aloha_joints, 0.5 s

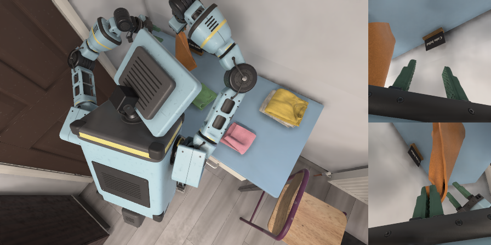R joints 152 21 -74 78 96 -94 0, 573 -59 1207, 46 25 -85, -81 51 -29, 3. L joints 132 36 -70 91 87 -73 -9, 635 107 1088, 51 -45 -73, 83 47 28, 50. Torso joints 322. Base. Camera -52 -324 1746, 34 21 -92, 30 -95 -10
[2.299, 0.623, -1.230, 1.591, 1.514, -1.278, -0.150, 0.46, 2.659, 0.361, -1.293, 1.357, 1.667, -1.638, -0.003, 0.03, 0.322, 0.000, 0.000, 0.000]

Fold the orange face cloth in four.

[2.299, 0.623, -1.230, 1.591, 1.514, -1.278, -0.150, 0.46, 2.659, 0.362, -1.293, 1.357, 1.666, -1.638, -0.001, 0.04, 0.322, 0.000, 0.000, 0.000]
